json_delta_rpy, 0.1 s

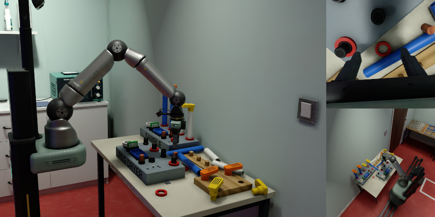R 547 -188 136, 0 1 -100, 59 81 0, 70. Base. Camera -244 -1531 662, 46 86 -22, 88 -47 2

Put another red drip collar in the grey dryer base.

{"arm": {"position": {"x": 6.5, "y": -4.7, "z": -11.8}, "rotation": {"roll": 0.0, "pitch": -0.3, "yaw": 4.0}}}
